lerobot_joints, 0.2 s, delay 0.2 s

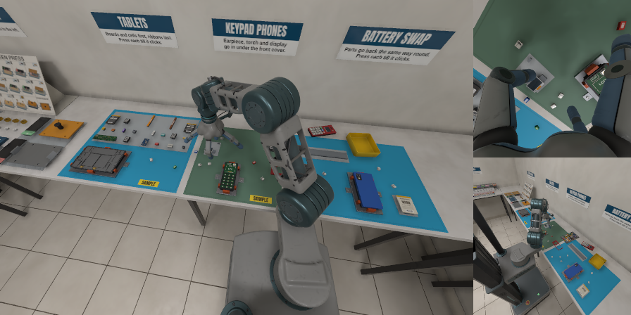R joints -4 -44 31 89 0 61 -130, 516 328 77, 0 0 -100, -100 4 0, 92, tips 0 -53 158, 124 0 138, 0 58 158, -124 0 138. Torso joints 580. Base. Camera 13 171 693, 59 6 -81, 11 -99 0
{"j1.pos": -3.6, "j2.pos": -44.0, "j3.pos": 30.7, "j4.pos": 89.0, "j5.pos": -0.1, "j6.pos": 60.6, "j7.pos": -130.0, "grip.pos": 58, "thumb_x.pos": 0.0, "thumb_y.pos": -53.1, "thumb_z.pos": 157.5, "index_x.pos": 123.5, "index_y.pos": 0.0, "index_z.pos": 138.1, "middle_x.pos": 0.0, "middle_y.pos": 58.1, "middle_z.pos": 157.7, "ring_x.pos": -123.6, "ring_y.pos": 0.0, "ring_z.pos": 138.2, "t1.pos": 580.1, "forward.pos": 0.0, "left.pos": 0.0, "turn_left.pos": 0.0}

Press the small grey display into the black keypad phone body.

{"j1.pos": -9.2, "j2.pos": -38.1, "j3.pos": 40.3, "j4.pos": 76.8, "j5.pos": -0.1, "j6.pos": 62.7, "j7.pos": -130.5, "grip.pos": 35, "thumb_x.pos": 0.0, "thumb_y.pos": -33.6, "thumb_z.pos": 157.6, "index_x.pos": 123.2, "index_y.pos": 0.0, "index_z.pos": 138.2, "middle_x.pos": 0.0, "middle_y.pos": 39.0, "middle_z.pos": 157.7, "ring_x.pos": -123.5, "ring_y.pos": 0.0, "ring_z.pos": 138.2, "t1.pos": 580.1, "forward.pos": 0.0, "left.pos": 0.0, "turn_left.pos": 0.0}
